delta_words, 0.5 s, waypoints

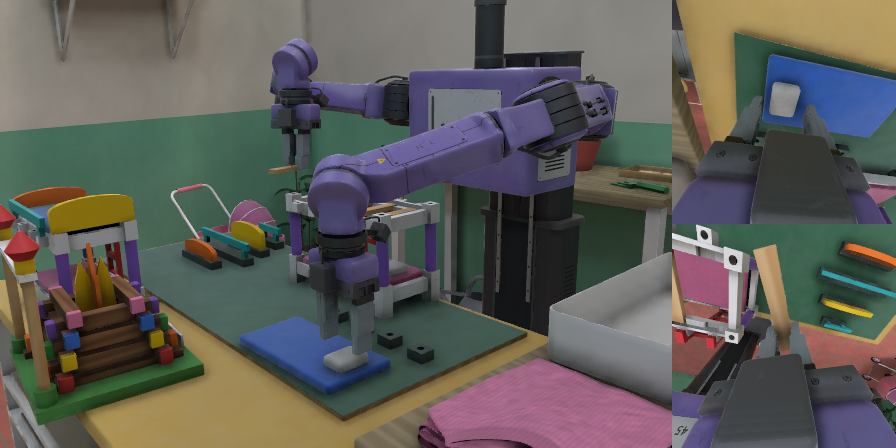R -92 206 1347, -3 100 -6, -89 0 45, 20. L 0 373 829, 0 100 0, -64 0 77, 60. Base. Camera 440, -1 25 97, 100 3 0

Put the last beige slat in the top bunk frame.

R right 95 down 21 near 83 tipnear 2 cw 24 tipleft 1 close 20 L right 0 B500500500
